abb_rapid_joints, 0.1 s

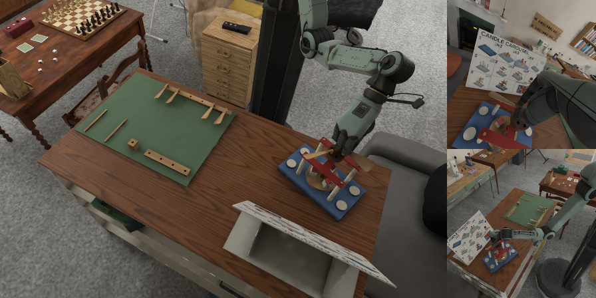R joints -45 31 88 -36 -98 66, 608 373 1128, 9 10 -99, 87 -50 3, 0, tips 20 45 148, 22 67 150, 8 53 81, -13 50 73. Torso joints 835. Base. Camera 1226 194 1851, -53 -20 -82, -38 92 2
MoveAbsJ [-45.2,30.5,88.2,-35.7,-98.4,65.6], vmax, fine, tool0;
g_MoveTo 0.0;
Set_thumb [20.3,44.8,148.2];
Set_index [21.9,67.3,150.0];
Set_middle [8.3,52.9,81.4];
Set_ring [-13.5,50.1,72.6];
Set_torso [834.8];
Set_base [0.0,0.0,0.0];

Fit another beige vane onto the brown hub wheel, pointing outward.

MoveAbsJ [-45.4,30.3,87.8,-35.9,-98.0,66.1], vmax, fine, tool0;
Set_thumb [21.4,48.4,147.2];
Set_index [22.8,63.9,149.0];
Set_middle [8.3,52.9,81.1];
Set_ring [-13.5,50.1,72.1];
Set_base [0.2,0.0,0.0];
